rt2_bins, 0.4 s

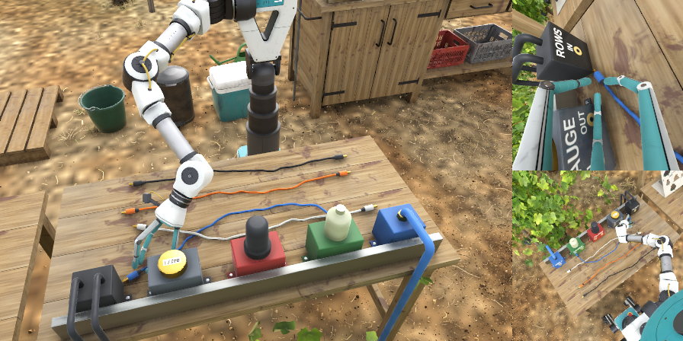R 750 -545 798, 39 -63 -67, -35 57 -74, 30, tips 0 -21 199, 18 10 200, -19 11 200. Base. Camera 1380 -362 1705, -70 16 -69, 24 97 -1

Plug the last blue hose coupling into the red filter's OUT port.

0 129 119 112 128 128 150 235 128 133 126 120 123 125 137 124 125 128 128 128
